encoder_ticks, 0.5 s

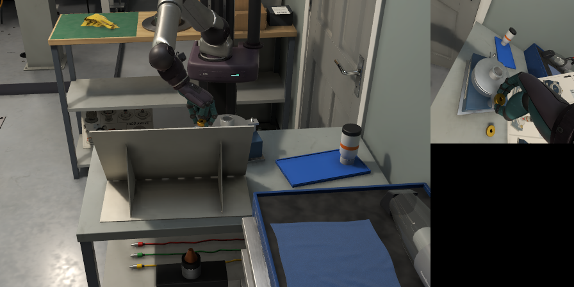R joints 27 52 33 60 12 71 -89, 651 6 133, 0 0 -100, 17 98 0, 22, tips 16 28 124, 23 65 125, 6 65 125, -10 43 56, -22 42 51. Torso joints 645. Base. Camera 2093 168 958, -84 -7 -53, -8 100 0
2352,2634,2427,2725,2185,2856,1037,22,16,28,124,23,65,125,6,65,125,-10,43,56,-22,42,51,645,0,0,2048

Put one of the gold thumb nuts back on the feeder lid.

2356,2518,2367,2914,2250,2583,1271,7,17,47,118,22,55,122,6,55,121,-10,43,55,-21,41,51,645,0,0,2048
